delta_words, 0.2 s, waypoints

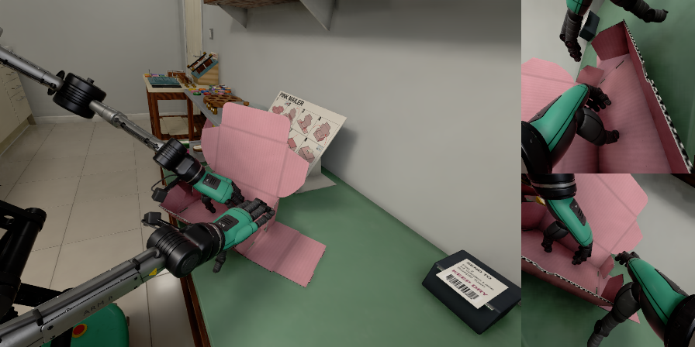R -8 404 412, 28 88 38, 50 -47 72, 96, tips 15 -37 107, 21 130 107, 4 131 108, -13 131 104, -30 124 85. L -65 438 541, 15 94 31, -96 7 27, 53, tips 11 -12 124, 21 -80 125, 4 -80 125, -12 -81 122, -28 -83 109. Base. Camera 457, 5 49 87, 100 -9 0

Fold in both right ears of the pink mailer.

R right 6 down 3 away 8 tipaway 0t499500500i500501500r500499501l500501499 L left 1 down 14 away 5 tipnear 1 tipright 1 close 16t516494500i500500500m500500500r500500500 B500500500
